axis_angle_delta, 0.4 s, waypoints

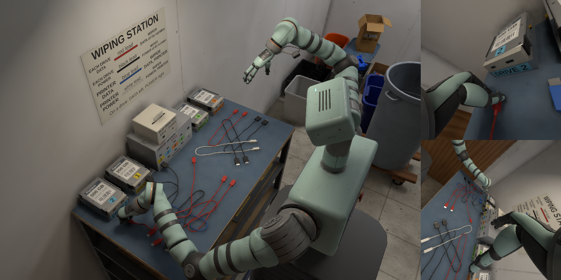R 420 -309 363, 16 -8 -98, 42 91 0, 81, tips 13 -10 103, 18 89 104, 3 90 105. L 597 318 14, 8 7 -99, -70 -71 -10, 0, tips 29 -33 105, 14 -43 106, 6 -38 53. Base. Camera -30 704 1132, 39 -58 -71, -84 -55 0

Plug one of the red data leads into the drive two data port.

right position: 0.0 0.0 0.0; rotation: -0.93 0.36 0.10 0.1; thumb: 0.0 0.0 0.0
left position: 0.0 0.0 0.0; gripper: 0.1; thumb: -0.3 0.6 0.0; index: -0.1 -0.6 0.0; middle: 0.0 0.0 0.1
base: 0.0 0.0 0.0
